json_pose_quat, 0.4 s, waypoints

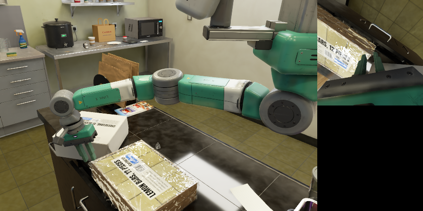R 584 -132 103, -27 2 -96, 96 -6 -27, 21. Base. Camera 323 549 641, 2 -90 -43, -100 -3 1
{"arm": {"position": [0.584, -0.132, 0.103], "rotation": [0.101, -0.723, -0.677, 0.095], "gripper": 0.021}, "base": [0.000, 0.000, 0.000]}

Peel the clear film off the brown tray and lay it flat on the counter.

{"arm": {"position": [0.576, -0.131, 0.091]}}
